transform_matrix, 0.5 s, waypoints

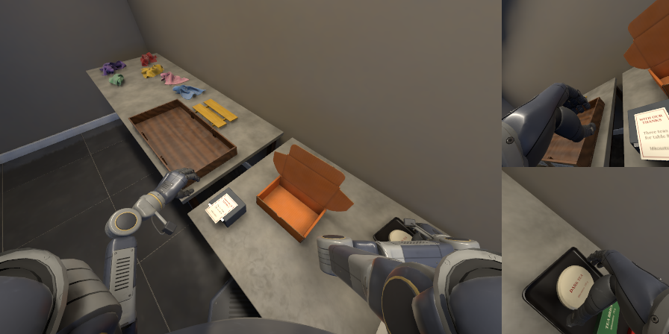R 286 -603 853, 0 0 -100, 68 -73 0, 96, tips 15 -17 121, 21 110 121, 4 111 123, -12 111 119, -28 108 100. L 437 211 1004, 51 -24 -83, -74 37 -56, 30, tips 15 -24 125, 21 -69 126, 3 -69 125, -12 -71 121, -28 -72 109. Base. Head 0 52. Camera 107 -1 1526, 62 0 -78, 0 -100 0
right matrix: 0.734 0.679 -0.003 0.286 0.679 -0.734 0.003 -0.603 0.000 -0.004 -1.000 0.853; gripper: 0.096; thumb: 0.015 -0.017 0.121; index: 0.021 0.110 0.121; middle: 0.004 0.111 0.123; ring: -0.012 0.111 0.119; little: -0.028 0.108 0.100
left matrix: -0.445 -0.737 0.509 0.437 -0.895 0.372 -0.244 0.211 -0.009 -0.564 -0.826 1.004; gripper: 0.030; thumb: 0.015 -0.024 0.125; index: 0.021 -0.069 0.126; middle: 0.003 -0.069 0.125; ring: -0.012 -0.071 0.121; little: -0.028 -0.072 0.109
base: 0.000 0.000 0.000
head: 0.000 0.899

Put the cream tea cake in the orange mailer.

right matrix: 0.735 0.679 -0.003 0.285 0.679 -0.735 0.003 -0.603 0.000 -0.004 -1.000 0.820
left matrix: -0.445 -0.737 0.508 0.437 -0.895 0.372 -0.245 0.210 -0.009 -0.564 -0.826 1.004; thumb: 0.016 -0.024 0.125; index: 0.021 -0.068 0.126; ring: -0.012 -0.071 0.122; little: -0.027 -0.072 0.109
